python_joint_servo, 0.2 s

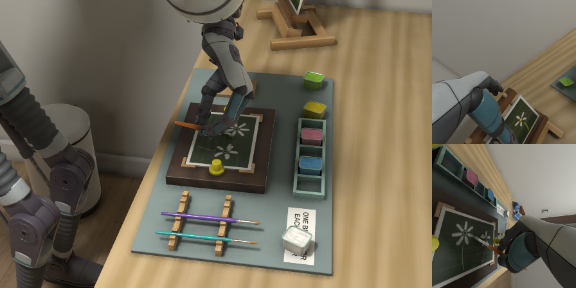R joints 119 14 -127 111 -103 106 -62, 546 -113 96, -36 -54 -76, 83 -56 0, 4, tips 22 44 153, 34 68 154, 9 69 154. L joints 35 44 11 116 45 -93 11, 636 472 222, 0 0 -100, -100 0 0, 119, tips 21 13 152, 30 -130 154, 6 -130 154. Torso joints 492. Camera 833 -976 781, -23 74 -63, 96 29 -1
right.servo_j([2.082, 0.246, -2.225, 1.938, -1.804, 1.853, -1.090])
right.gripper.move(0.004)
right.move_thumb(0.022, 0.044, 0.153)
right.move_index(0.034, 0.068, 0.154)
right.move_middle(0.009, 0.069, 0.154)
left.servo_j([0.615, 0.772, 0.198, 2.032, 0.787, -1.631, 0.186])
left.gripper.move(0.119)
left.move_thumb(0.021, 0.013, 0.152)
left.move_index(0.030, -0.130, 0.154)
left.move_middle(0.006, -0.130, 0.154)
torso.move(0.492)

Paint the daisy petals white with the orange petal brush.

right.servo_j([2.092, 0.250, -2.220, 1.944, -1.798, 1.859, -1.096])
right.gripper.move(0.000)
right.move_thumb(0.024, 0.060, 0.148)
right.move_index(0.032, 0.059, 0.151)
right.move_middle(0.008, 0.061, 0.150)
